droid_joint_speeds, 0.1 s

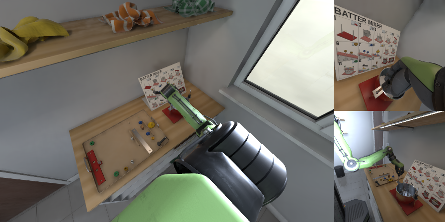R joints 12 32 98 -89 60, 508 -430 199, 4 -1 -100, 49 -87 2, 10, tips 15 33 124, 24 58 126, 6 58 125, -10 44 56. Torso joints 852. Base. Head -41 53. Camera 107 -49 800, 46 -40 -80, -65 -76 0

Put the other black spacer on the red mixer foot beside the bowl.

[-0.13, -0.09, -0.36, 0.59, -0.20, 1.00, 0.000, 0.000, 0.000, 0.000, 0.000, 0.000, 0.000, 0.000, 0.000, 0.000, 0.000, 0.000, 0.000, 0.000, 0.000, 0.00, 0.00, 0.00]
